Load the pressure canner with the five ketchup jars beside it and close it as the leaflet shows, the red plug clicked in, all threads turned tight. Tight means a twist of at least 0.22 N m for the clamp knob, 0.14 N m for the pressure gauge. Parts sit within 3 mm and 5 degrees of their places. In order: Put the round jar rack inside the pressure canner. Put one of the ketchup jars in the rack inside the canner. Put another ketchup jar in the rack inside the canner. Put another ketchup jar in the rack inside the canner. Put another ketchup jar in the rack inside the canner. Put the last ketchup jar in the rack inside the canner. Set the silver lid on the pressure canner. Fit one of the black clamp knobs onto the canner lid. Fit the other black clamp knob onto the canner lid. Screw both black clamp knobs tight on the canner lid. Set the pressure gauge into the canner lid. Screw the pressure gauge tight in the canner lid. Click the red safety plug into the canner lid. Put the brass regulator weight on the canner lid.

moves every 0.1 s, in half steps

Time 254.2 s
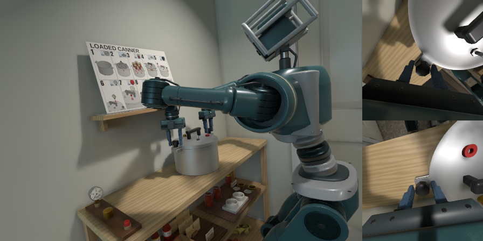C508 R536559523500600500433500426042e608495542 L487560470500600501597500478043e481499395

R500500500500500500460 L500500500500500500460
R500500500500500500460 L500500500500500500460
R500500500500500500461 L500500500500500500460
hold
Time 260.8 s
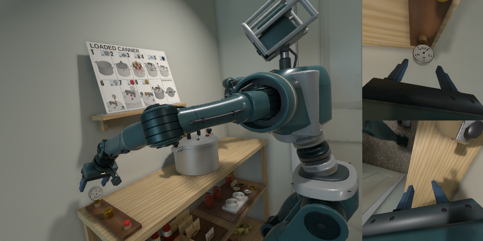C508 R576545537500600500402500522045e651492544 L403578422442573537433484427072e487518352

hold
hold
hold
L500508500
L501518498500498500500
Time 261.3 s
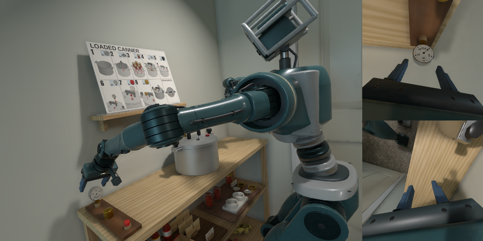C508 R577545538500600500402500522045e651493544 L403578422442573537433484427072e487518352

L501530498
L501534498
L500532500
L500524500
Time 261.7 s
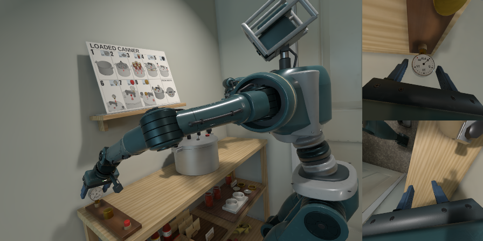C508 R577545538500600500402500522045e651493544 L403586421442573536434484427072e487520354

L500516500
hold
L500502500
L500500500501500498460
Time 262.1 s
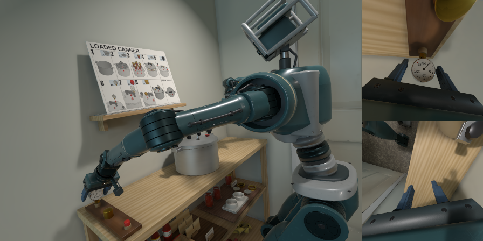C508 R577545538500600500402500522045e651493544 L403588422442573536434484427072e486521354

L500500500501500498460
L500500500500500500460
L500500500500500500460
L500500500500500500460
